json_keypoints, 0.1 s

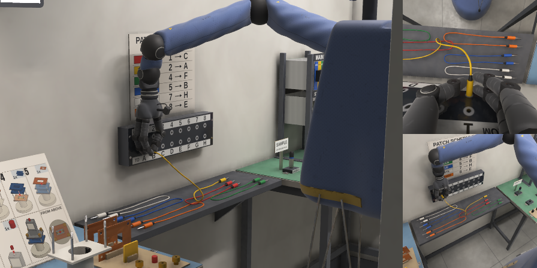R 817 32 1028, -1 0 -100, 0 100 0, 11, tips 0 -17 176, 15 15 178, -15 18 178. Base. Camera -635 1636 1481, 60 -78 -18, -79 -61 0
{"arm": {"points": [818.4, 32.3, 1148.5, 817.5, 16.0, 1028.6, 817.4, 47.4, 1028.4], "thumb": [0.0, -17.5, 175.7], "index": [15.2, 15.2, 177.5], "middle": [-15.2, 17.6, 177.6]}, "base": [0.0, 0.0, 0.000]}

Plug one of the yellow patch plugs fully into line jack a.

{"arm": {"points": [816.3, 31.8, 1148.3, 815.6, 9.3, 1028.4, 815.4, 53.4, 1028.2], "thumb": [0.0, -24.5, 177.7], "index": [15.2, 22.7, 178.3], "middle": [-15.2, 22.6, 178.6]}, "base": [0.2, 0.0, 0.000]}
